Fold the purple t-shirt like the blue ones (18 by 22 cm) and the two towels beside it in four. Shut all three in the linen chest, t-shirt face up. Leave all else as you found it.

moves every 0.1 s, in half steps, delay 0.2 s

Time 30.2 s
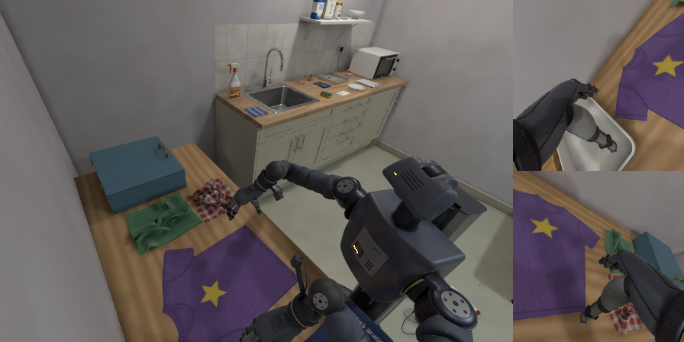C539 R506681412500600500404500473096t515488623i521606624m504606625r487607622l472604602e551677483 L523673306500600500596500527096t515512623i521394624m504394625r487393622l472396602e588655249

hold
B496500500
B486500500
B473500500
B461500500
B451500500
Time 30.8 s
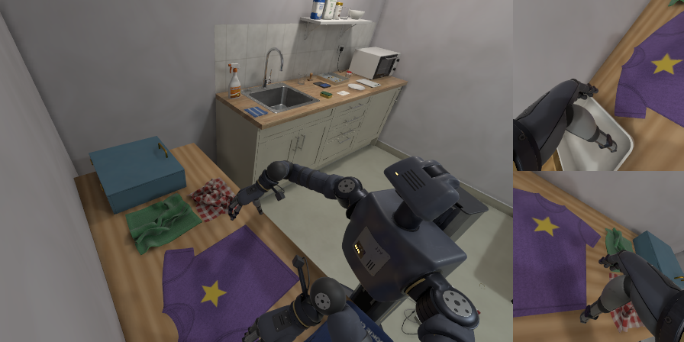C539 R509682413501600500404501473096t515488623i521606624m504606625r487607622l472604602e554677483 L526674307501600500596499527096t515512623i521394624m504394625r487393622l472396602e591655250

B444500500
B441500500
B440500500
B442500500
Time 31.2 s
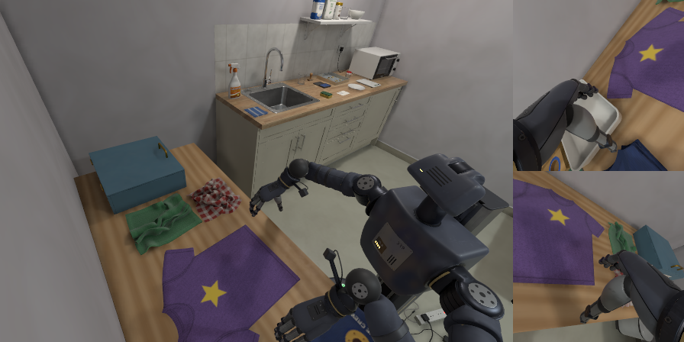C539 R535681420500600500404500473096t515488623i521606624m504606625r487607622l472604602e580677491 L552673314500600500596500527096t515512623i521394624m504394625r487393622l472396602e617655257

B447500500
B455500500
B466500500
B479500500
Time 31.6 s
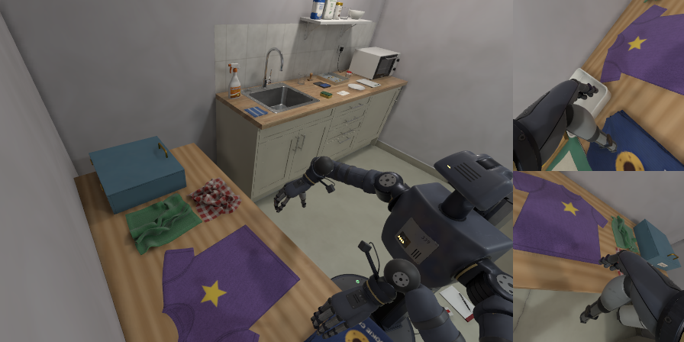C539 R559681426500600500404500473096t515488623i521606624m504606625r487607622l472604602e603677497 L575673321500600500596500527096t515512623i521394624m504394625r487393622l472396602e640655264

B492500500
B500500495
B502500487
B503500477
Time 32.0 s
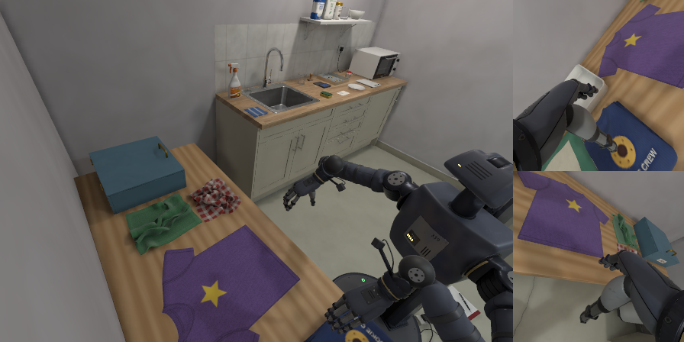C539 R564681428500600500404500474096t515488623i521606624m504606625r487607622l472604602e609677499 L580673322500600500596500526096t515512623i521394624m504394625r487393622l472396602e645655265

R504498505 B504500467
L500498503 B505500458
L497500503 B506500451
B507500444
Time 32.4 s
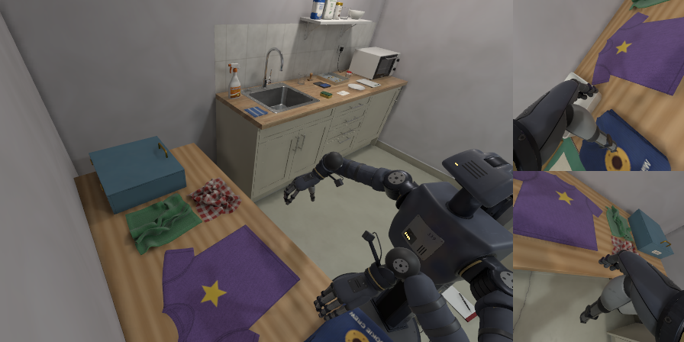C539 R566681438500600500402500481096t515488623i521606624m504606625r487607622l472604602e614677504 L574673331500600500598500519096t515512623i521394624m504394625r487393622l472396602e636655268

B507499438
R501500502 L501500502 B508499432
B509499429
L500500503 B509499425
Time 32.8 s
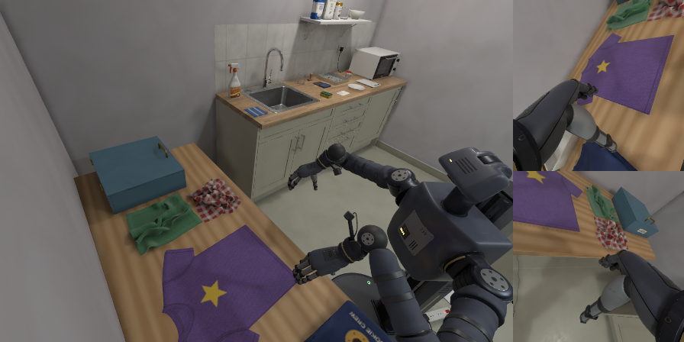C539 R575681464500600500400500502096t515488623i521606624m504606625r487607622l472604602e638677518 L560673357500600500600500498096t515512623i521394624m504394625r487393622l472396602e606655285

R500500500 B509499423
B510499421
B510499422
B509499423
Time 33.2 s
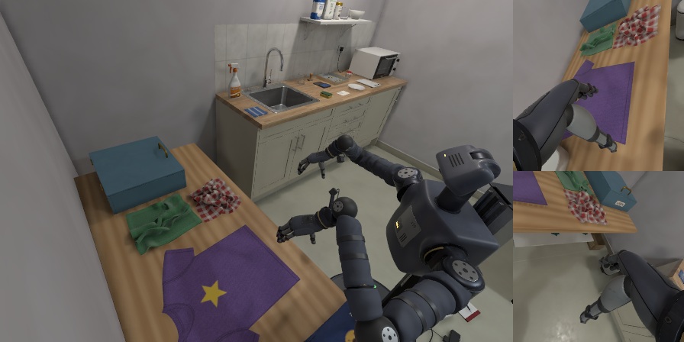C539 R589681487500600500403500523096t515488623i521606624m504606625r487607622l472604602e659677526 L552673386500600500597500477096t515512623i521394624m504394625r487393622l472396602e586655302

B509499425
B509499428
B508499433
B507499439
